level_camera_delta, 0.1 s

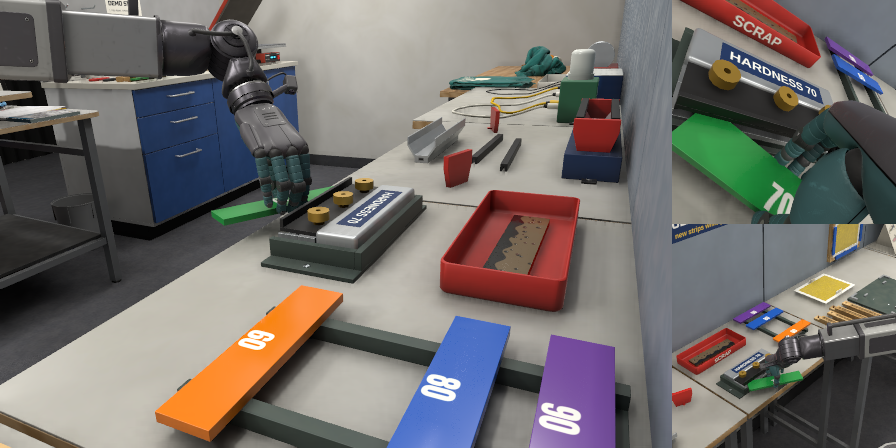R -75 226 715, 1 100 -1, 58 -1 -82, 40, tips 16 16 122, 22 71 123, 4 72 123, -12 71 119, -28 67 108. Base. Camera 262, -1 35 94, 100 4 0

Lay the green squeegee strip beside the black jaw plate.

R504500507500500500485t502536488i499478495m500491497r500495499l500500500 B500500500
